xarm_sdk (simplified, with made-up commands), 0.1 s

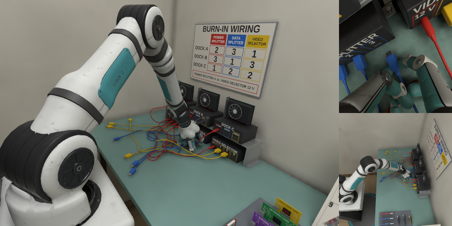R 681 265 815, 54 -1 -84, -84 -13 -54, 39, tips 0 28 99, 15 -1 145, 16 22 108, -16 21 108, -12 -3 144. Base. Camera 51 -343 1305, 56 75 -36, 81 -58 6
arm.set_servo_cartesian([681.1, 264.8, 815.4, -147.5, -4.1, -84.1])
arm.set_gripper_position(208)
arm.move_thumb(0.0, 28.3, 99.5)
arm.move_index(15.1, -0.5, 145.4)
arm.move_middle(15.6, 22.0, 108.1)
arm.move_ring(-15.7, 21.5, 107.7)
arm.move_little(-12.4, -3.2, 143.6)
base.move(0.0, 0.0, 0.0)

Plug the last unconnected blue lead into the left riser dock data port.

arm.set_servo_cartesian([681.6, 264.5, 825.4, -149.5, -1.2, -84.3])
arm.set_gripper_position(206)
arm.move_thumb(0.0, 27.8, 99.8)
arm.move_index(-1.8, -0.7, 135.6)
arm.move_middle(15.7, 22.1, 108.2)
arm.move_ring(-16.0, 21.6, 108.2)
arm.move_little(2.1, -1.0, 134.9)
base.move(0.0, 0.1, 0.0)
